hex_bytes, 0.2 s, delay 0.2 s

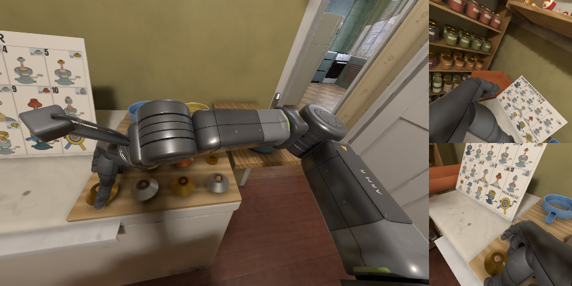R -210 270 170, -47 83 -31, -57 -2 82, 53, tips 15 0 125, 15 93 126, 6 44 74, -10 40 66, -21 39 59. L -364 -94 -97, 6 46 88, 100 1 -8, 96, tips 15 12 123, 21 -106 124, 4 -106 125, -13 -107 122, -28 -104 102. Base. Head -20 24. Camera 328, 7 64 76, 99 -10 0

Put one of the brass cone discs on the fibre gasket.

7BB7FD8838008008007FA8027F57F68008147F68008018088008008098047F280A800800800800800800000800800800800800800800800800800800800800800800800800800800800
